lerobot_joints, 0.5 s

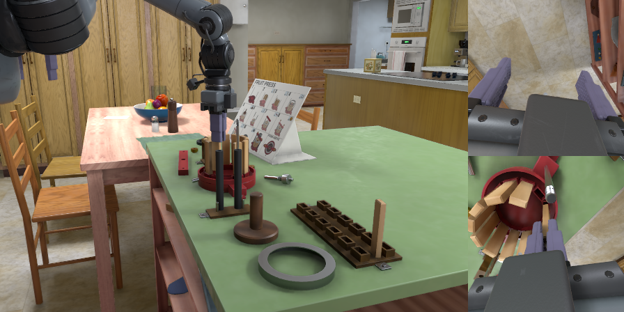R joints 116 -13 118 115 60 15 -84, 392 -451 146, 0 0 -100, -96 27 1, 8. L joints 156 7 -138 120 -29 43 -162, 387 63 298, 0 0 -100, 0 -100 0, 94. Torso joints 562. Base. Camera -613 -698 380, 94 19 -27, 20 -98 0
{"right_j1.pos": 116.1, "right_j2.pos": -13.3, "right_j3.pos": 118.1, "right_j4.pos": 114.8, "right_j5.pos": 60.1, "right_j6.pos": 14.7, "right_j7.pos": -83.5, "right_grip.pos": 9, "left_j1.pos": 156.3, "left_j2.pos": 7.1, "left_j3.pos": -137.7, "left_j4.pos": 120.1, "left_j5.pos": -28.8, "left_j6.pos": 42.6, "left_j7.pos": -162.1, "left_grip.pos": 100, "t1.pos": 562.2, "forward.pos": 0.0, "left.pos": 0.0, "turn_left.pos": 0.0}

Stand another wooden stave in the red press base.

{"right_j1.pos": 113.4, "right_j2.pos": -12.5, "right_j3.pos": 119.5, "right_j4.pos": 113.7, "right_j5.pos": 59.2, "right_j6.pos": 12.0, "right_j7.pos": -82.9, "right_grip.pos": 0, "left_j1.pos": 156.3, "left_j2.pos": 7.1, "left_j3.pos": -137.7, "left_j4.pos": 120.1, "left_j5.pos": -28.8, "left_j6.pos": 42.6, "left_j7.pos": -162.1, "left_grip.pos": 100, "t1.pos": 562.2, "forward.pos": 0.1, "left.pos": 0.1, "turn_left.pos": 0.0}
